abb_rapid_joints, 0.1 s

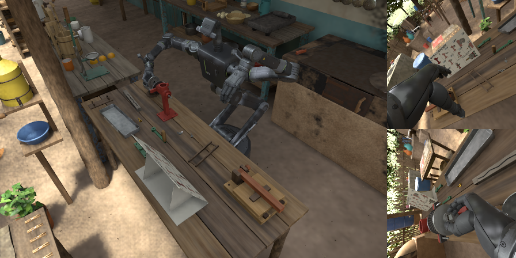R joints 71 85 -67 117 139 -33 65, 458 -209 206, 0 100 1, 77 1 -64, 24, tips 15 27 124, 23 66 125, 5 66 125, -10 42 56, -22 41 51. L joints 41 114 7 101 114 -86 13, 352 454 398, 0 0 -100, -100 0 0, 96, tips 15 12 123, 21 -106 124, 4 -106 125, -13 -107 122, -28 -104 102. Torso joints 183. Base. Camera 1117 1250 1171, -41 -62 -67, -81 59 -5
T_ROB_R: MoveAbsJ [71.2,84.8,-66.8,117.2,138.8,-33.4,64.6], vmax, fine, tool0;
T_ROB_R: g_MoveTo 23.5;
T_ROB_R: Set_thumb [14.6,27.4,124.4];
T_ROB_R: Set_index [23.2,66.2,125.3];
T_ROB_R: Set_middle [5.2,65.6,124.9];
T_ROB_R: Set_ring [-10.1,42.3,56.3];
T_ROB_R: Set_little [-21.7,41.5,51.3];
T_ROB_L: MoveAbsJ [40.7,114.4,7.3,101.1,114.0,-86.4,13.3], vmax, fine, tool0;
T_ROB_L: g_MoveTo 96.0;
T_ROB_L: Set_thumb [15.1,12.0,123.1];
T_ROB_L: Set_index [21.1,-105.7,124.2];
T_ROB_L: Set_middle [4.0,-106.2,125.3];
T_ROB_L: Set_ring [-12.5,-106.9,121.5];
T_ROB_L: Set_little [-28.1,-104.4,102.2];
Set_torso [182.8];
Set_base [0.0,0.0,0.0];

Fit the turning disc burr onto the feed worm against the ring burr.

T_ROB_R: MoveAbsJ [71.2,82.5,-67.7,118.7,133.8,-30.3,68.9], vmax, fine, tool0;
T_ROB_R: g_MoveTo 8.7;
T_ROB_R: Set_thumb [18.1,56.5,113.5];
T_ROB_R: Set_index [21.1,50.7,120.2];
T_ROB_R: Set_middle [5.2,53.1,119.2];
T_ROB_R: Set_ring [-10.6,41.9,56.7];
T_ROB_R: Set_little [-21.3,41.5,51.3];
T_ROB_L: MoveAbsJ [40.8,114.3,7.2,101.1,114.0,-86.5,13.3], vmax, fine, tool0;
T_ROB_L: Set_thumb [15.0,12.0,123.1];
Set_base [0.0,0.1,0.0];
